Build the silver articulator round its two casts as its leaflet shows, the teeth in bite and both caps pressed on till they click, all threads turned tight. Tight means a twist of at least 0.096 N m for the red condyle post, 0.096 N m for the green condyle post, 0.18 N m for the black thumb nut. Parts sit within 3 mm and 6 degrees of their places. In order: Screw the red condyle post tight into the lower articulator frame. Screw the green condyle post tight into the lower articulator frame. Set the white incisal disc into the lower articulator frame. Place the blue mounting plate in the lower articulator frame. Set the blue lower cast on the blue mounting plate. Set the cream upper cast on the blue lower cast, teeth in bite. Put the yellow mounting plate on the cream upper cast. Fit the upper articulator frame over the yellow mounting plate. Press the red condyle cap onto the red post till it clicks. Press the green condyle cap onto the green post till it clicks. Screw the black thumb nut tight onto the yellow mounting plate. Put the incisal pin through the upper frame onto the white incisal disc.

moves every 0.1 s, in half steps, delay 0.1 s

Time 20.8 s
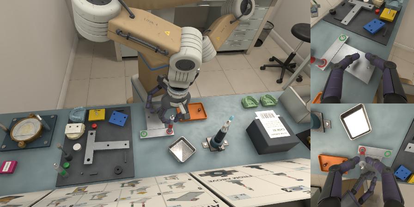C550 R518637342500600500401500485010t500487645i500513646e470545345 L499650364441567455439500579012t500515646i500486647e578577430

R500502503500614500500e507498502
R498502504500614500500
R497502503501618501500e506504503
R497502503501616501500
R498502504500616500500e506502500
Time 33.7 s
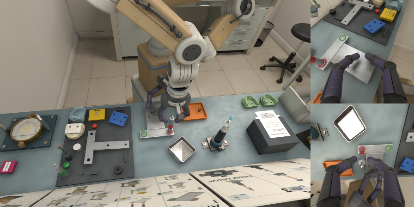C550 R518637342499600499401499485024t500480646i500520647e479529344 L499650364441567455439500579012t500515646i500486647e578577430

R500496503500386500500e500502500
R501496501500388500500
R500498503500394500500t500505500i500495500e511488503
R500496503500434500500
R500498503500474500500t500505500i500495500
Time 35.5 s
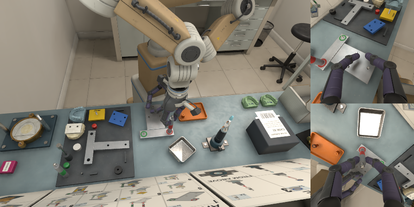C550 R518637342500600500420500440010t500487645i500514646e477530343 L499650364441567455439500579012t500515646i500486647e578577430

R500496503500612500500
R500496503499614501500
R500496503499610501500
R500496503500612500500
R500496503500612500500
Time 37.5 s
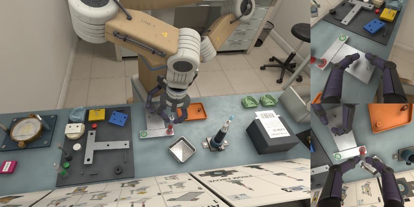C550 R518637341501600500596499473010t500487645i500514646e469545345 L499650364441567455439500579012t500515646i500486647e578577430

R500496503500614500500
R500496503500614500500
R500496503500606500500t500509496i500486494
R500496503500568500500t500503499i500495499
R500496503500526500500t500499500i500501500
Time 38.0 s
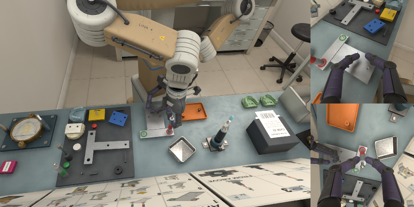C550 R518637341501600500531500405010t500487645i500514646e469549347 L499650364441567455439500579012t500515646i500486647e578577430

Rt500497500i500503500
Rt500496500i500504500
hold
Rt500497500
Rt500498500i500502500
R500496503499492501500t500498500e506490497
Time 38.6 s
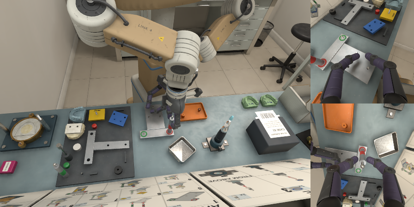C550 R518637341501600500526500404020t500482646i500518647e469549347 L499650364441567455439500579012t500515646i500486647e578577430

R500496503499454501500e506484494
R501496504500414500500
R500496503500392500500
R500498503500386500500
R500498503500386500500
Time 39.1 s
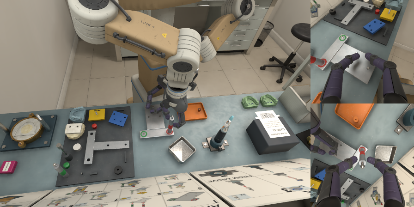C550 R518637342501600500570499429023t500480646i500520647e469546345 L499650364441567455439500579012t500515646i500486647e578577430

R500496503500386500500e514470492
R500496503500388500500
R500496503500390500500
R500496503500388500500
R500496503500386500500
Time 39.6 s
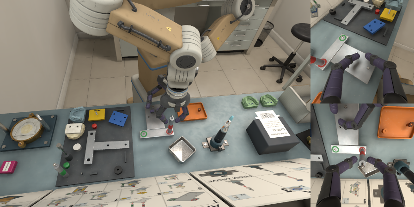C550 R518637341500600500598499522023t500480646i500520647e472540344 L499650364441567455439500579012t500515646i500486647e578577430

R500496503500388500500
R500496503500388500500
R500498503500386500500e523472501
R500498503500388500500
R500496503500386500500
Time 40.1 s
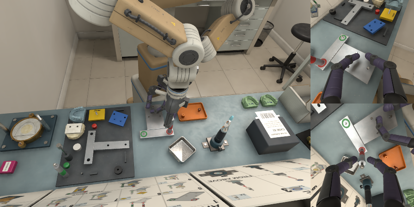C550 R518637342500600501532499595023t500480646i500520647e475534343 L499650364441567455439500579012t500515646i500486647e578577430

R500496503500386500500
R500496503500388500500e511492503
R500496503500386500500e506496503
R500496503499388499500e500504500
R500496503499388499500e500502500
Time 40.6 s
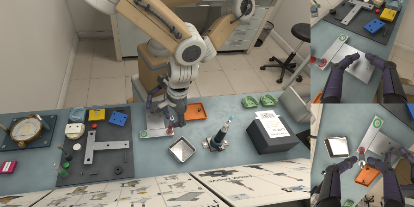C550 R518637342499600501436499577023t500480646i500520647e479529344 L499650364441567455439500579012t500515646i500486647e578577430

R500498503500388500500e501502501
R500498503500384500500e504502502
R500498503500386500500e501500501
R500496503500386500500e501498501
R500496503500388500500e501500501
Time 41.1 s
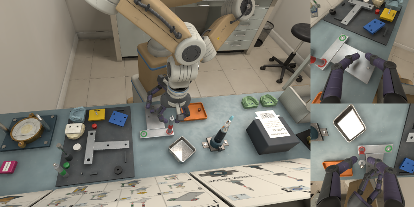C550 R518637341499600500401499485023t500480646i500520647e479529344 L499650364441567455439500579012t500515646i500486647e578577430

R500498503499386499500e500500500
R500498503499386499500
R500496503500396500500t500504500i500495500
R501496501500432500500
Rt500504500i500495500
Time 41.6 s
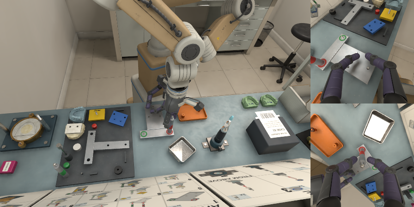C550 R518637342500600499459499409022t500481646i500519647e480527344 L499650364441567455439500579012t500515646i500486647e578577430

R500496503500496500500t500504500i500495500
Rt500504500i500495500
Rt500499500i500499500
Rt500504498i500492496
Rt500509496i500485493
Rt500513495i500480491
Rt500512495
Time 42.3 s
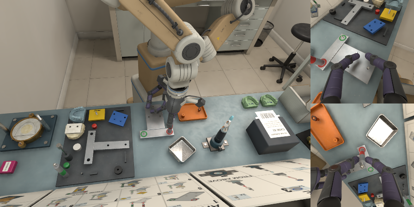C550 R518637341500600499470500405011t500485646i500514646e480526344 L499650364441567455439500579012t500515646i500486647e578577430

Rt500512495
hold
hold
R500496503500546500500
R500496503500590500500
R500496503500610500500
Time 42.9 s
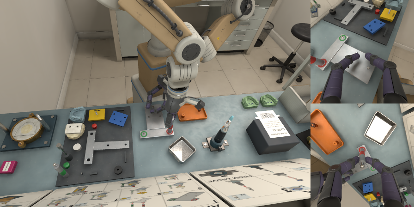C550 R518637342500600500450500413010t500486645i500513646e480527344 L499650364441567455439500579012t500515646i500486647e578577430

R499498501500614500500
R499498501500612500500
R499496501499612501500
R499496501499614501500
R500498503500614500500
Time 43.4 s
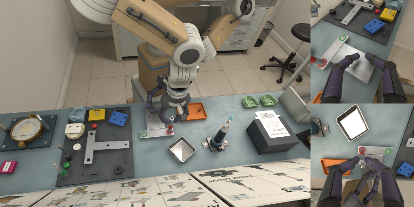C550 R518637341500600500400500496010t500486645i500513646e475534343 L499650364441567455439500579012t500515646i500486647e578577430

R500498503500616500500
R500496503500614500500
R500496503500612500500
R500496503500614500500
R498498504500614500500
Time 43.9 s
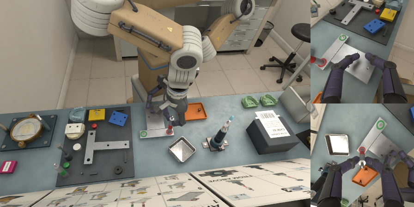C550 R518637341500600500445500583010t500486645i500513646e472540344 L499650364441567455439500579012t500515646i500486647e578577430

R498498504501612501500
R500496503501614501500
R500496503500614500500e503508503
R498498504499616501500
R498496504500612500500e504500499
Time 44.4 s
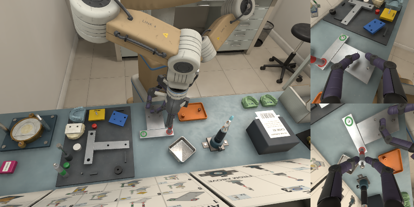C550 R518637341500600501541499591010t500486645i500513646e470545346 L499650364441567455439500579012t500515646i500486647e578577430

R500496506500614500500e501496499
R500496503500614500500
R501498504500614500500e501500501
R498496504500614500500e504498499
R500496506500612500500e503498500
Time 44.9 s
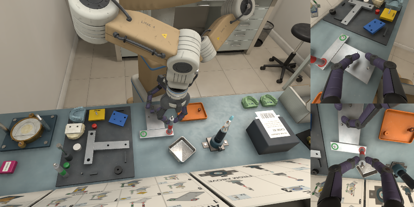C550 R518637341500600500599500512010t500486645i500513646e470546346 L499650364441567455439500579012t500515646i500486647e578577430

R501498504500612500500e501500501
R500498503500612500500
R500496503500612500500e503500500
R500496503500614500500
R500496503500604500500t500509496i500486494
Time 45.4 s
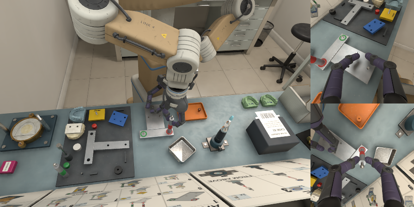C550 R518637341500600500563500422010t500486645i500513646e469546346 L499650364441567455439500579012t500515646i500486647e578577430

R500496503500570500500t500503499i500495498
R500498503500528500500t500499500i500501500
Rt500497500i500503500
Rt500495500i500505500
R500496503
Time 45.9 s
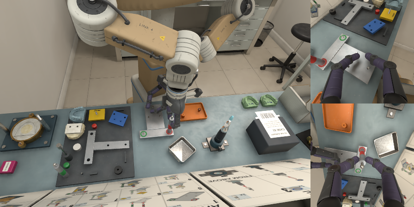C550 R518637341501600500526500404015t500484646i500515647e469548346 L499650364441567455439500579012t500515646i500486647e578577430

Rt500498500
Rt500499500i500502500
R500498503500492500500
R500498503500454500500e504486496
R500496503499414499500t500499500
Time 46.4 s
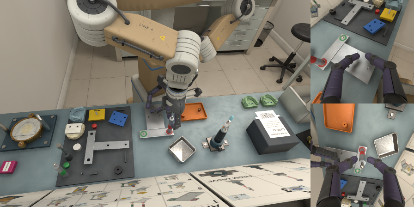C550 R518637341501600500532500405022t500480646i500519647e469548346 L499650364441567455439500579012t500515646i500486647e578577430

R500496503499392499500
R500496503500384500500
R500496503500384500500e514470492
R501496504500384500500
R501496504500388500500
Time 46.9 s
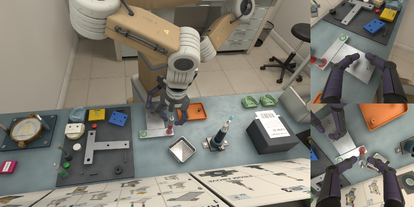C550 R518637341501600500596499474023t500479646i500520647e470543344 L499650364441567455439500579012t500515646i500486647e578577430

R500496503500386500500
R500498503500386500500
R500496503500388500500
R500496503500388500500
R500496503500384500500e523470501
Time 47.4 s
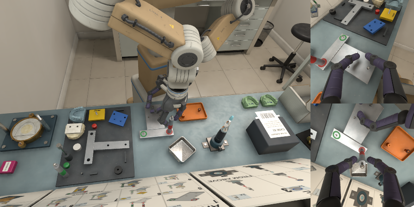C550 R518637341500600501573499568024t500479646i500520647e473537343 L499650364441567455439500579012t500515646i500486647e578577430

R500498503500384500500
R500496503499392499500
R500496503499432499500
R500496503500472500500
hold
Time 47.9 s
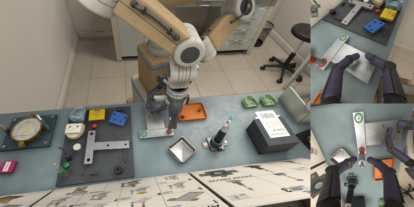C550 R518637342500600501499499600024t500479646i500520647e477531343 L499650364441567455439500579012t500515646i500486647e578577430

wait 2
R499498501t500504500i500495500
hold
Rt500504500i500495500
Rt500504500i500495500
R500496503t500504500i500499500
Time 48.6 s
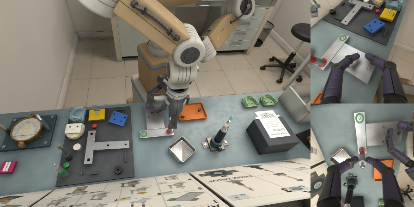C550 R518637341500600501499499600016t500483646i500516647e477531343 L499650364441567455439500579012t500515646i500486647e578577430

Rt500504501
Rt500505498i500490496
Rt500516492i500472486
Rt500526484i500459474
Rt500528482i500458470
R500496503500508500500t500529483i500458471
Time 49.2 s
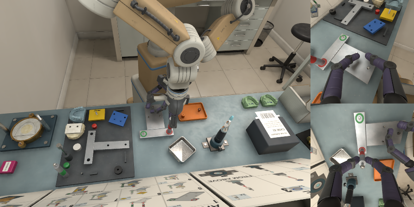C550 R518637341500600501499499600009t500487645i500513646e477531343 L499650364441567455439500579012t500515646i500486647e578577430

R500496503500546500500t500528483
R500496503499588501500
R500496503499608501500
R500496503500612500500e490522501
R500496503500616500500
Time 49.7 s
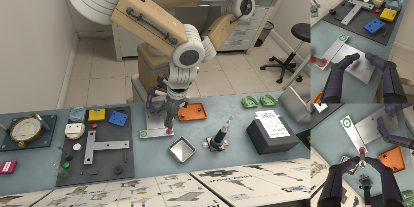C550 R518637341500600501548499588008t500488645i500513646e475534343 L499650364441567455439500579012t500515646i500486647e578577430

R500496503500616500500
R500496503500614500500
R500496503499614501500
R500496503499616501500e494520506
R500496503500616500500
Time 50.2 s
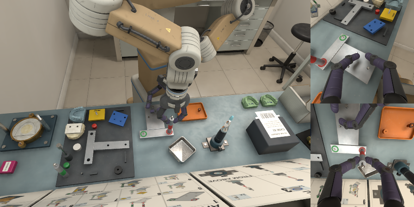C550 R518637341501600501600499504008t500488645i500513646e471541344 L499650364441567455439500579012t500515646i500486647e578577430

R500496503500616500500
R500496503500614500500
R501496504500616500500
R501496504500608500500t500522488i500466480
R501496504500570500500t500508497i500487495e504506504
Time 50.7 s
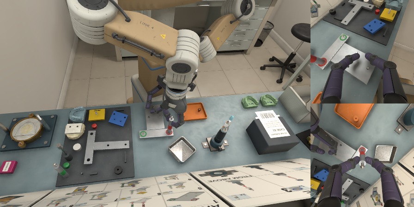C550 R518637341501600500555499416008t500488645i500513646e469547346 L499650364441567455439500579012t500515646i500486647e578577430

Rt500499500i500501500
Rt500497500i500503500
R500496503t500496500i500505500
Rt500494500i500506500
hold
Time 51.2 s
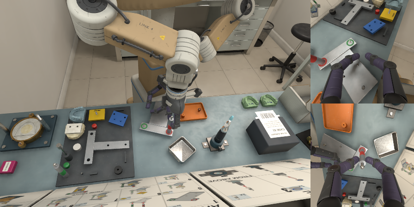C550 R518637341501600500527500404015t500484645i500516646e469548346 L499650364441567455439500579012t500515646i500486647e578577430

Ri500502500
R500496503500494500500
R500496503500456500500
R500498503500422500500t500504500i500495500
R500498503499436501500
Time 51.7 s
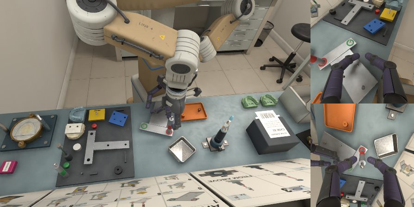C550 R518637341501600500538500407024t500479646i500520646e469547346 L499650364441567455439500579012t500515646i500486647e578577430

Ri500495500
R501496504500496500500t500504501i500495500
Ri500495500
R500496503t500504500i500498500
Rt500506498i500491497
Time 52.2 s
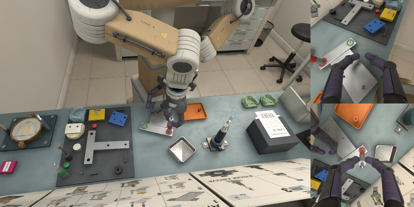C550 R518637341501600500562500422013t500485647i500514647e469546346 L499650364441567455439500579012t500515646i500486647e578577430

Rt500517492i500474487
Rt500527484i500461474
Rt500529482i500458470
R500496503500506500500t500530482i500458470
R500496503500544500500i500458471
R500496503500578500500t500529483
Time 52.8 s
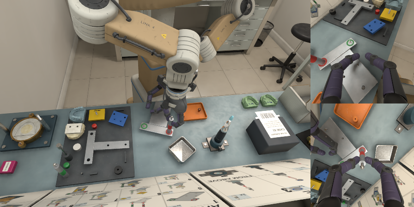C550 R518637341501600500559500419008t500487645i500512646e469546346 L499650364441567455439500579012t500515646i500486647e578577430

R500496503500564500500
Rt500524487i500464477
Rt500523488i500465479
Rt500526486i500462475
Rt500521489i500468481 L503498503
Rt500507497i500488495 L508496503500502500500
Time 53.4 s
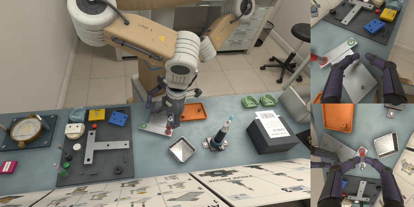C550 R518637341501600500527500404007t500488645i500512646e469548347 L499650364441567455439500579012t500515646i500486647e578577430

Rt500499500i500501500 L517496506500504500500
R500496503500502500500t500497500i500503500 L529496508500510500500
Rt500495500i500504500 L541496511500514500500
Rt500493500i500506500 L548496513500516500500
R500496503499498501500t500495501i500506500 L548498513500514500500
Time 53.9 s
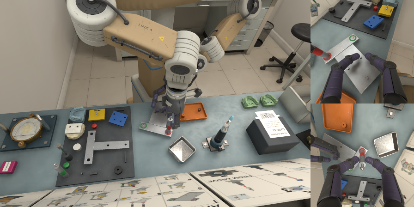C550 R518637341501600500527500404016t500483645i500516646e469548346 L506649366438567459445500584012t500515646i500486647e584576430

R498496504499486501500i500503500 L535500511500510500500
R497496503500474500500i500501500 L524506508500508500500
R496496501500470500500 L510512505
R496498501500468500500 L503514503
R496498501500468500500 L499514501
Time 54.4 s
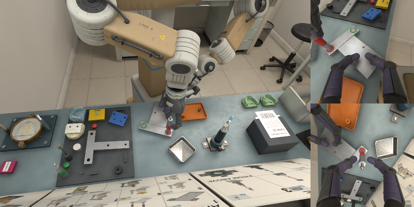C550 R517637341500600500543500410024t500479646i500520646e468548346 L513652367435567464452500587012t500515646i500486647e590575429

R497496500500470500500e503488494 L500512503
R499496501500480500500 L500510503
L501510504
Lt500500501
Lt500499500i500503499
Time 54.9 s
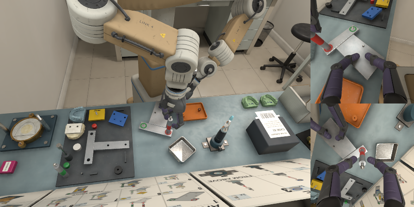C550 R517637341500600500558500419024t500479646i500520646e469546345 L512653367434566464452500588012t500514645i500486646e588575429

Lt500496499i500508497
Rt500506500i500495500 Lt500494498i500511496
hold
Rt500506500i500495500 Lt500502501i500494502
Rt500506500i500495500 Lt500503502
Rt500503500i500495500 Lt500504502
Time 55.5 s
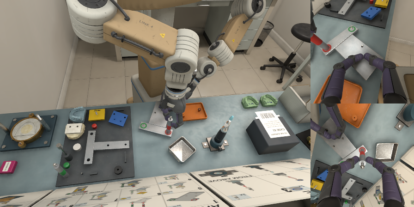C550 R517637341500600500558500419014t500485646i500516647e469546345 L512653368434566464452499588001t500512644i500494643e587575429

Rt500506497i500492497 Lt500503502
Rt500518491i500476488 Lt500503502
Rt500528483i500462475 Li500498501
Rt500531481i500459471 Lt500503503i500497502
R499496501500502500500 L499508501500496497500
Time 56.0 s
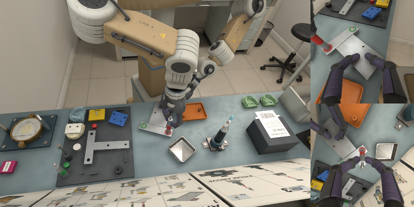C550 R517637341500600500558500419009t500487646i500513646e469546345 L512653367434566464452499588010t500514645i500487646e588575429

R499496501500506500500t500530482i500459472 L494510503500492497500
R499496501499508499500 L487510501499486499500e486508508
R499496501499510499500 L482510498499482499500t500504502
R499496501500512500500 L475510496500480497500t500505502
R499496501500514500500 L475510496500478497500
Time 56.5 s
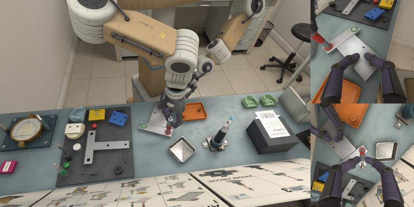C550 R517637341501600499554499416008t500488645i500513646e468547345 L511653367437566459445499583009t500513646i500486647e587576431

R499496501500514500500 L473510498500478497500t500506502i500497501
R497496500500512500500 L476510498500480497500t500507502
R497496500500510500500 L479510498501484499500t500508503
R497496500500508500500 L483510500501488499500
Lt500509503
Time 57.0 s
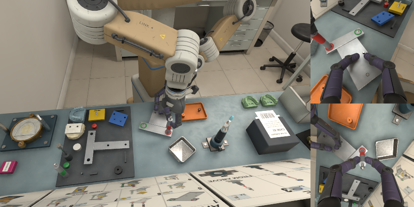C550 R517637341500600500545499411008t500488645i500513646e468547346 L507653365446567449431500573009t500512645i500486646e582580435

hold
Lt500510504
hold
Rt500523488i500468481 Lt500511504i500498502
Rt500508497i500488495
Rt500499500i500501500
Rt500497500i500503500 L491510503t500512504
Rt500496500i500505500
Rt500494500i500506500
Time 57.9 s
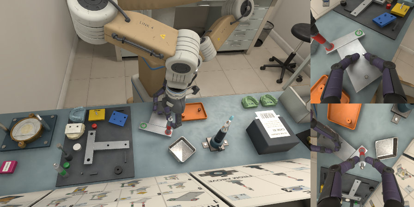C550 R517637341500600500543500410014t500485646i500515646e468547346 L506653365447567447429500571010t500513646i500486647e581580436

Ri500504500 Lt500512504
hold
R496498501501494499500
R494498500501462499500 Lt500512504
R493498498500432500500t500505500i500496500 Lt500513504i500497502
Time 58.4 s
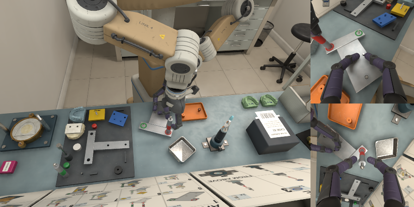C550 R517637341501600500547500412024t500479646i500520646e468547346 L506653365447567447429500571010t500514646i500486647e581580436

R494496500500444500500 Li500497501
Rt500505500
Rt500505500i500496500 Li500496501
Rt500505500i500496500
Rt500499500i500496500
Rt500506497i500492497
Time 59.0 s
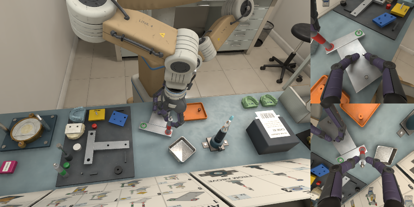C550 R516637341500600500571500430013t500485646i500515647e468545345 L506653365447567447429500571011t500514646i500486647e581580436

Rt500518491i500475487 Lt500513503
Rt500529484i500463476
Rt500530482i500460472
R497498500499506499500i500460473
R497498500499544499500t500529483 Lt500511504
R497496500500578500500
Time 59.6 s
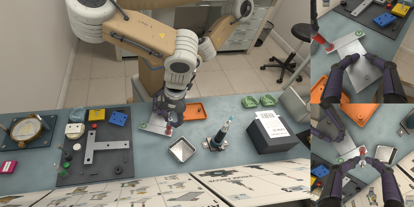C550 R516637341501600500568499426008t500488645i500513645e468546345 L506653365447567447429500570011t500515645i500487646e581580436

R497496500500562500500e503504503
R501496501500528500500 Lt500511504i500496502
hold
hold
Rt500522488i500469482 Lt500511504i500496502
